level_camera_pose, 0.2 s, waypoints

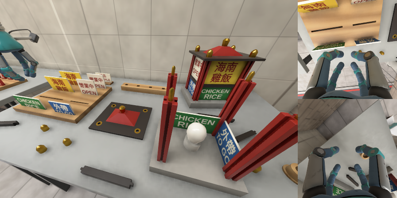R 483 177 105, 0 100 1, -100 0 7, 55, tips 0 -34 123, 34 0 123, 0 34 123, -34 0 123. L -433 130 328, 1 100 -1, 91 -1 41, 28, tips 0 21 123, 21 0 123, 0 -21 123, -21 0 123. Base. Head 15 35. Camera 307, 0 57 82, 100 0 0
R621544276500600501400500507055t500500500i500500500m500500500r500500500 L392532332501600499591499541028t500500500i500500500m500500500r500500500 B500500500 E500500

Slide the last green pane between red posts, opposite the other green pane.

Rr501500500 L382535335502600499586499552028
